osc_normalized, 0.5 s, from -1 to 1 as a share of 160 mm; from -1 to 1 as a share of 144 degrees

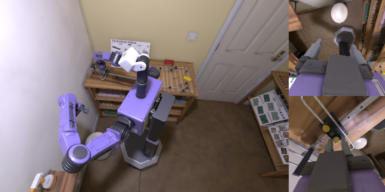R 611 -314 105, 0 0 -100, -96 30 0, 29. L 379 251 322, 0 0 -100, 0 -100 0, 94. Base. Camera -140 479 1233, 18 -53 -83, -91 -41 6

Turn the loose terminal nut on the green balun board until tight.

[-0.054, -0.023, 0.000, 0.000, -0.001, 0.389, 0.38, 0.000, 0.000, 0.000, 0.000, 0.000, 0.000, -1.00, 0.000, 0.000, 0.000]
